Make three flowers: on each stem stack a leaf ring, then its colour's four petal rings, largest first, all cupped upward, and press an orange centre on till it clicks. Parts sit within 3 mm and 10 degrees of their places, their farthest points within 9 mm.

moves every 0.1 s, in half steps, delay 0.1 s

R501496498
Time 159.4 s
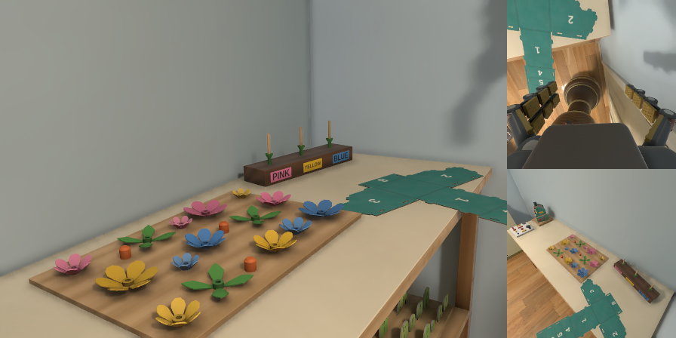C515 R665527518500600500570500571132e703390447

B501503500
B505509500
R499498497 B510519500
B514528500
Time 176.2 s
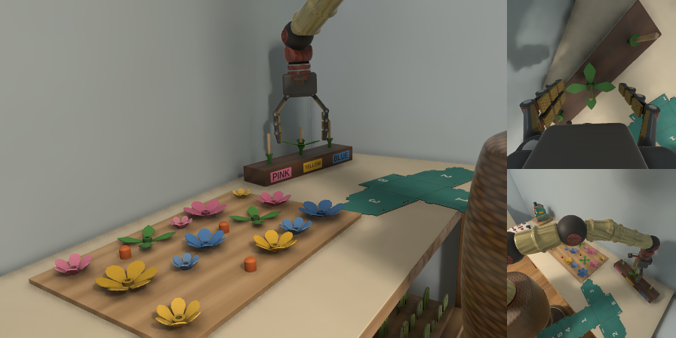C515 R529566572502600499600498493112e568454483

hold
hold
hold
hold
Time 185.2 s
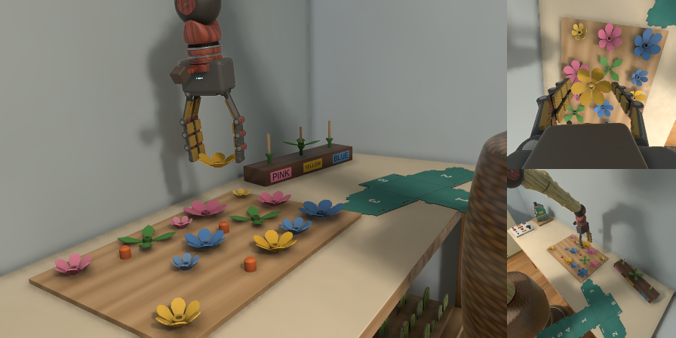C515 R480550476505600509589500455085e545413428

R551478599502490501500
R552480600501490498500
R551480599501490498500
R550482600502490501500
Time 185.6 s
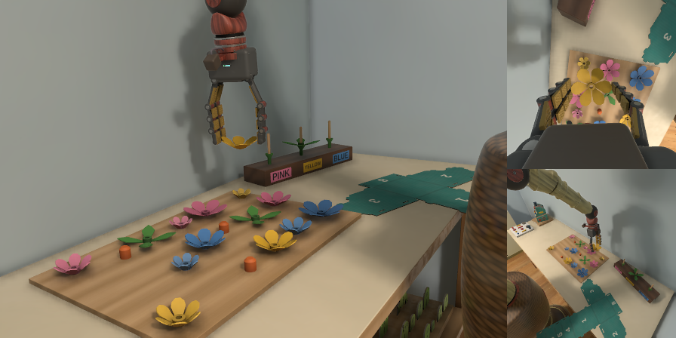C515 R490546498504600509593500462085e552413437

R551484599502490501500
R552484600501490498500
R552484600501490498500
R551488599502490501500
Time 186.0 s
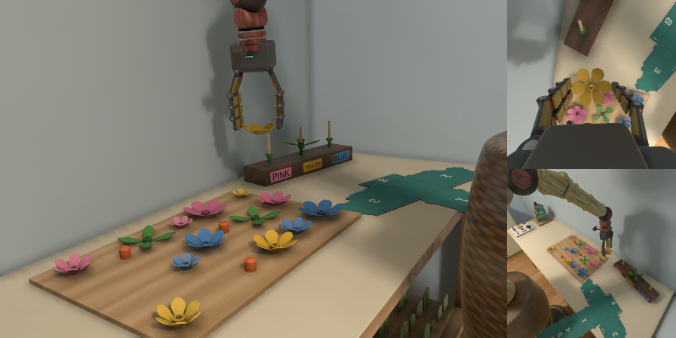C515 R501543519503600509595500470085e557415447

R550490600502490501500
R551492599503490499500
R551494599503490499500
R551496599502490501500
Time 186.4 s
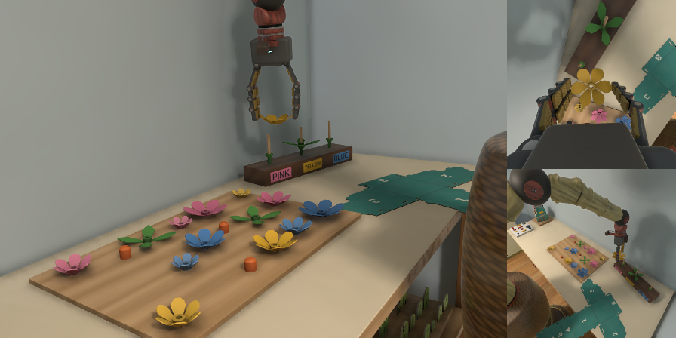C515 R511542541502600510597500477085e562421458

R550498600502490501500
R549502598502490501500
R547506592503490499500
R540508577503490499500
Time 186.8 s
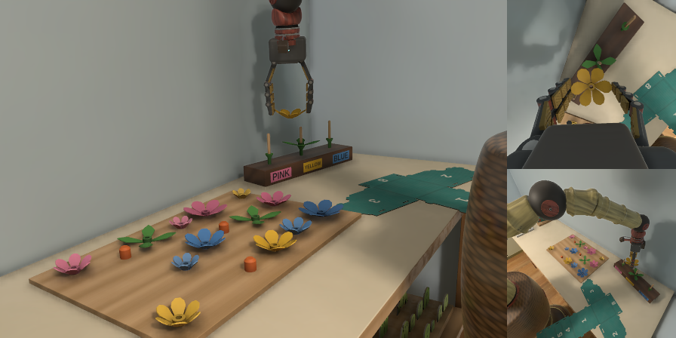C515 R522542563501600510599500485085e567431471

R531506560503490499500
R522504539502492501500
R514500524502494501500
R507500508
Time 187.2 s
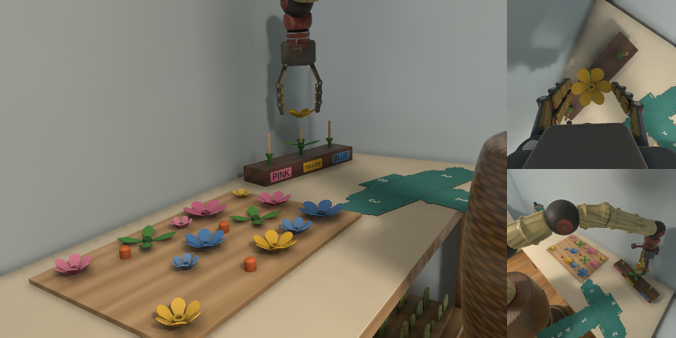C515 R529545578501600510600500492085e570441479

hold
R500496496
hold
hold
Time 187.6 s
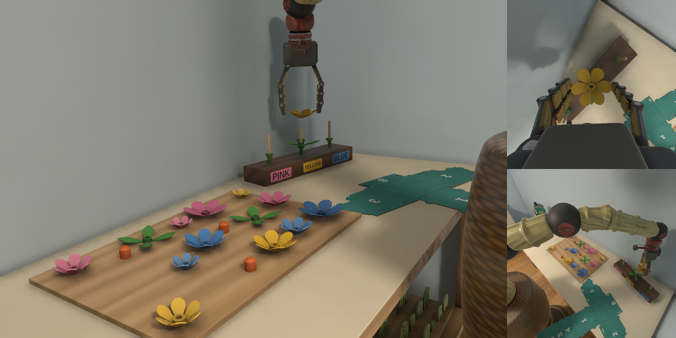C515 R530545579500599510600500493085e570443480

hold
R498496495
hold
R498496495
hold
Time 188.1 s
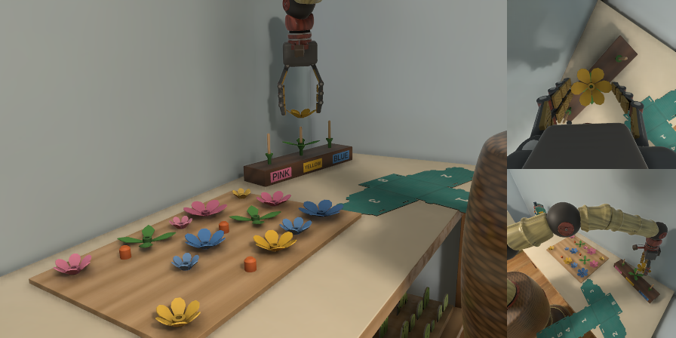C515 R530545579500599510600500493085e570443480

R500496496
hold
R500496491
R499500481
R498502471501500498500
R498504467
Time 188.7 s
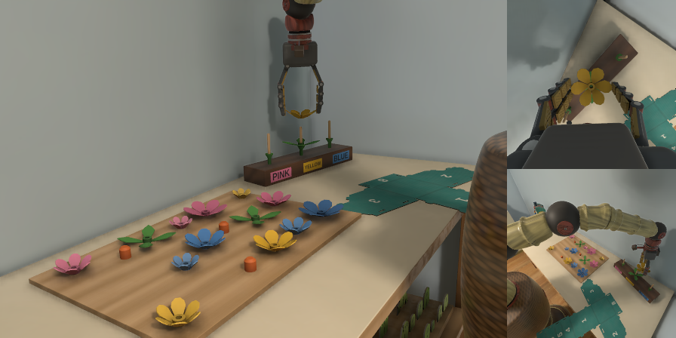C515 R530545578500599510600500493085e570441479

R497506469
R498508474
R501510482499500497500
R499506493
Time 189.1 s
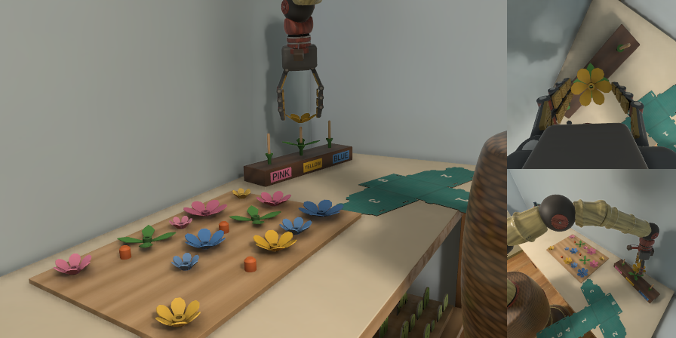C515 R529548572501599511600499493085e570437476

R499506497
R502504501
R502504501
R501508498
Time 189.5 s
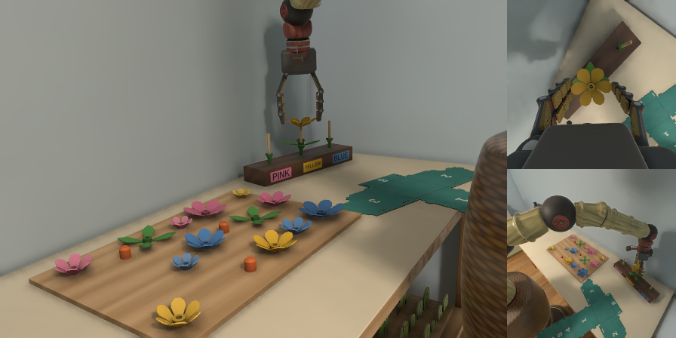C515 R529550572502599510600498493085e569438476

R500514496
R500524496
R500530496
R500532496
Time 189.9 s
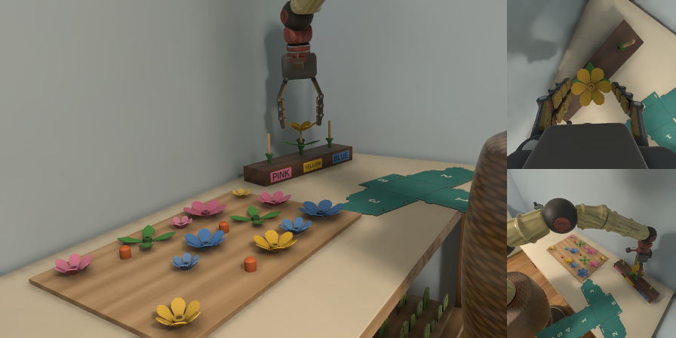C515 R529554572502599511600498493085e569441477

R501526498
R501518498
R500512496500500500516
R500508496
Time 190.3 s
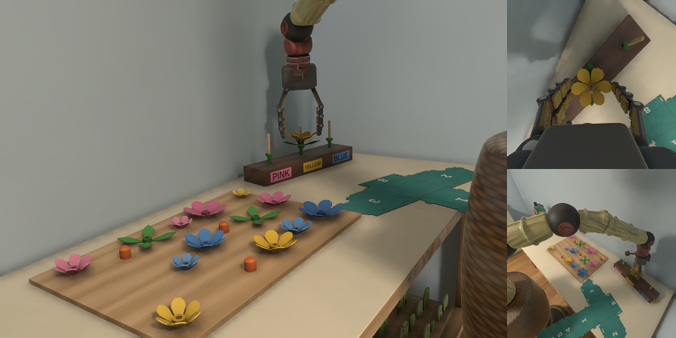C515 R529560572502599510600498493085e568444478

R500504496
hold
hold
hold
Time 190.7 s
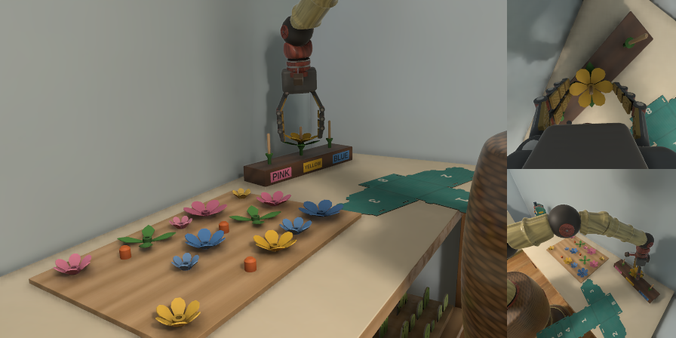C515 R529562572502599510600498493094e568446479

hold
hold
hold
hold
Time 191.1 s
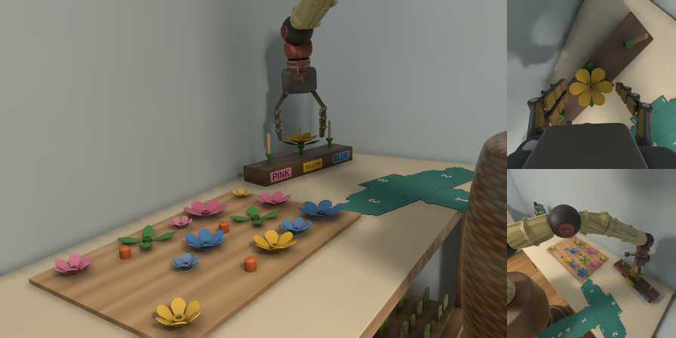C515 R529562572502599510600498493101e568445479

hold
hold
hold
hold
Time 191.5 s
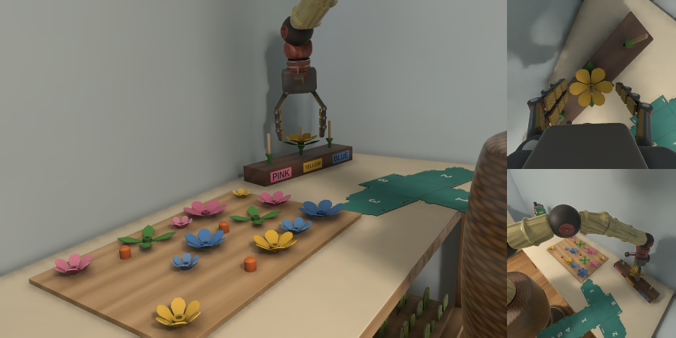C515 R529562572502599510600498493101e568445479

hold
hold
hold
hold
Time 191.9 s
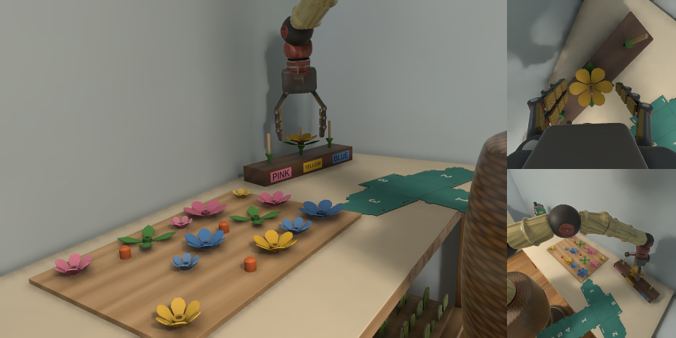C515 R529562572502599510600498493101e568445479

hold
hold
hold
hold
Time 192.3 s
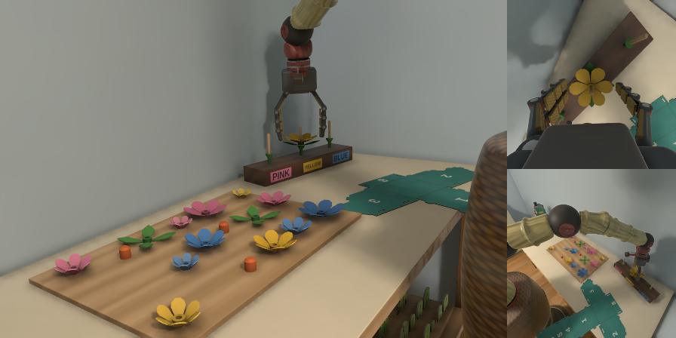C515 R529562572502599510600498493101e568445479

hold
hold
hold
hold
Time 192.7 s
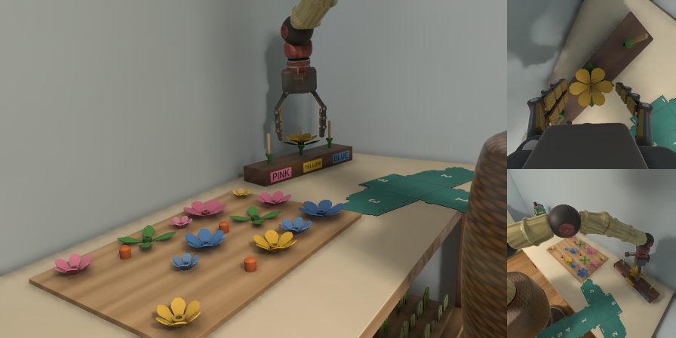C515 R529562572502599510600498493101e568445479

hold
hold
hold
hold
